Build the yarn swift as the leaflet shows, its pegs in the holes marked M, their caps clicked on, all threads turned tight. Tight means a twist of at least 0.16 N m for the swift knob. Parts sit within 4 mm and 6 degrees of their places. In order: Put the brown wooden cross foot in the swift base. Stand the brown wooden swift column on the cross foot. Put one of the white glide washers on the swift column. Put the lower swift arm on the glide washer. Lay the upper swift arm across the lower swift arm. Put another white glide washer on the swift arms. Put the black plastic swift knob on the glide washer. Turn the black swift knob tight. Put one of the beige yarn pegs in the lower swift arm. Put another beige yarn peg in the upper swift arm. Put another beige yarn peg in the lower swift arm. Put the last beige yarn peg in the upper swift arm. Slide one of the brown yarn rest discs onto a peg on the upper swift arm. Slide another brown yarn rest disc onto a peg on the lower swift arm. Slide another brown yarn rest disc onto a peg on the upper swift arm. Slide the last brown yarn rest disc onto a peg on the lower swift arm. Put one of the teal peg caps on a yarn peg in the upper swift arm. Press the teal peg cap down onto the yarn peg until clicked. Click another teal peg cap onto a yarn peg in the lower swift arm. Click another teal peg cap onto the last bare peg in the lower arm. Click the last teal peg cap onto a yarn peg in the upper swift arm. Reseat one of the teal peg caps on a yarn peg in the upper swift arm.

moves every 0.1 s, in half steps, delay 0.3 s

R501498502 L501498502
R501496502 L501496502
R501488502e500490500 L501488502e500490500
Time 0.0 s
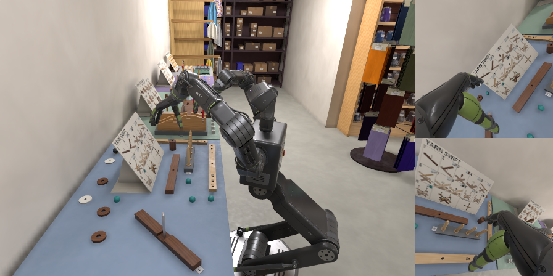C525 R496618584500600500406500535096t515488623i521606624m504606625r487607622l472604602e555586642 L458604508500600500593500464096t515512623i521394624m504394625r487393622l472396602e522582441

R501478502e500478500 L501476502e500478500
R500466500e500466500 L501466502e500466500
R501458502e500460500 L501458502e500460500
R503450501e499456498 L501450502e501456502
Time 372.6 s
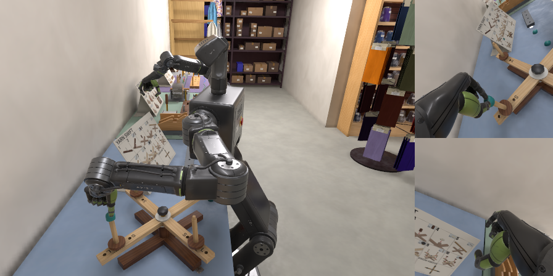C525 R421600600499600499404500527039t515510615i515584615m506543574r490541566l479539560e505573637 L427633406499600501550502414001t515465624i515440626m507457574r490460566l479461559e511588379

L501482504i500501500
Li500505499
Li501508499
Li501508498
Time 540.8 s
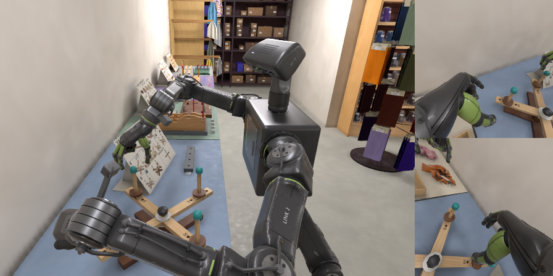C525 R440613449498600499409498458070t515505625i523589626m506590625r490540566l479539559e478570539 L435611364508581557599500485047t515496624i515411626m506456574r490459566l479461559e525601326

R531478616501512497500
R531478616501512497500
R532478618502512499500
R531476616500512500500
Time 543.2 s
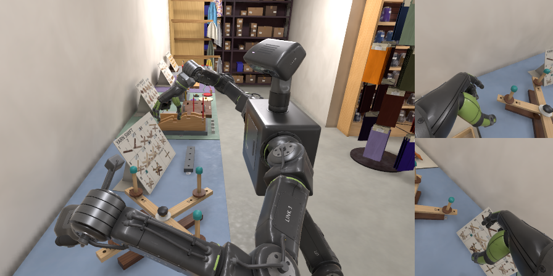C525 R458600516500600500402500481070t515505625i523589626m506590625r490540566l479539559e520578582 L436610363508583556599500485047t515496624i515411626m506456574r490459566l479461559e525601326

hold
hold
hold
hold
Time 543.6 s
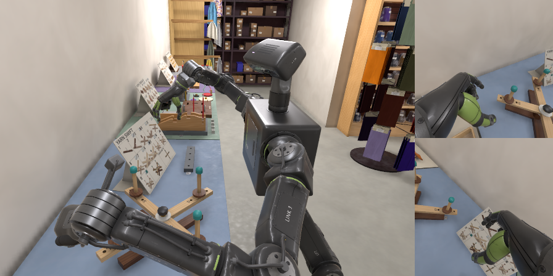C525 R458600516500600500402500481070t515505625i523589626m506590625r490540566l479539559e520578582 L436610363508583556599500485047t515496624i515411626m506456574r490459566l479461559e525601326

done
